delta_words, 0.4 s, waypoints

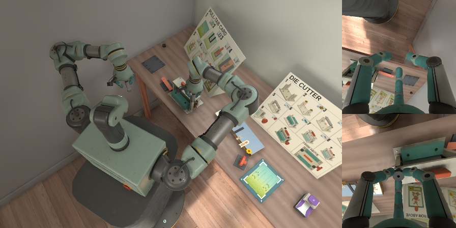R 106 976 652, 0 100 -1, 7 1 100, 21, tips 0 -19 146, 16 9 145, -17 8 145. L -242 910 678, 0 100 0, -100 0 5, 38, tips 0 27 147, 23 -13 147, -24 -14 146. Base. Camera 1110, -1 87 49, 100 1 0

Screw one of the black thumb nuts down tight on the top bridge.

R down 9 tipaway 0 close 15t500510495i491494495m511492494 L right 0 tipaway 0 open 1t500500500i500500500m500500500 B500500500
